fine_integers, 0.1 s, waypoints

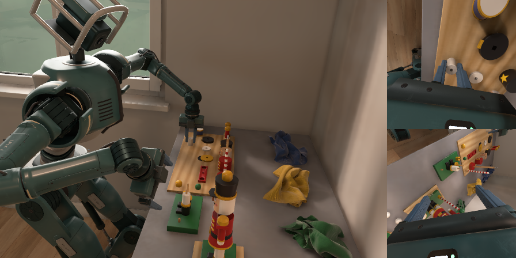R 356 -284 978, 26 63 -73, 10 73 67, 110. L 356 425 768, 0 0 -100, 100 0 0, 24. Base. Camera 500 -1062 1501, -8 91 -41, 99 11 5
35636,-28372,97826,2743,27233,10410,11000,35607,42453,76787,-22205,-22220,68,2405,0,0,0

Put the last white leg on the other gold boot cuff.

35647,-28323,97792,2675,27304,10255,11000,35674,40903,78887,-22212,-22227,62,1667,53,-30,-5
